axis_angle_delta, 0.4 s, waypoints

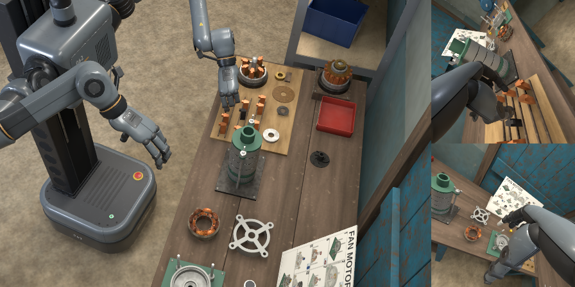R 479 -288 1184, 0 0 -100, 100 0 0, 96, tips 17 -13 122, 29 106 123, 6 107 125, -18 107 121. L 537 168 917, 25 7 -97, -42 91 -5, 17, tips 17 -23 124, 26 -70 125, 6 -44 75, -13 -40 67. Base. Camera 879 -875 2143, -21 56 -80, 91 41 5

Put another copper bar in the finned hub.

right position: 0.0 0.0 0.0
left position: 0.1 -1.2 -2.8; rotation: -0.02 -0.04 -1.00 2.8; gripper: 1.7; thumb: 0.0 0.0 0.0; index: 0.0 0.0 0.0; middle: 0.0 0.0 0.0; ring: 0.0 0.1 -0.1
base: 0.0 0.0 0.0
